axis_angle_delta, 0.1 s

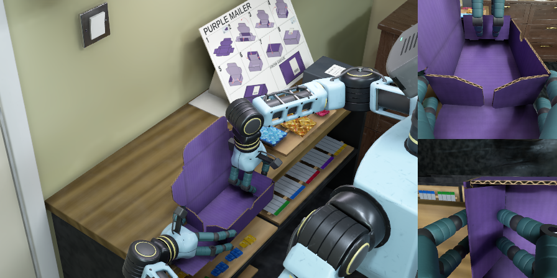R 461 -35 843, 2 -19 -98, -10 98 -19, 24, tips 18 -22 130, 19 18 128, -19 18 128, -19 -22 131. L 444 145 827, 8 -95 -30, -100 -9 1, 112, tips 18 70 129, 19 -70 129, -19 -69 129, -19 69 130. Base. Camera -275 907 1879, 54 -58 -61, -73 -69 1

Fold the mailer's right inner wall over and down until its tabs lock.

right position: 0.0 0.0 0.0; gripper: 2.2; thumb: 0.0 0.1 0.1; index: 0.0 0.0 0.0; middle: 0.0 -0.2 -0.1; ring: 0.0 0.2 -0.1
left position: 0.0 0.0 0.0; rotation: 0.71 0.10 0.70 0.1; gripper: 10.8; thumb: 0.0 -0.4 0.2; index: 0.0 0.4 0.2; middle: 0.0 0.0 -0.1; ring: 0.0 0.0 0.0
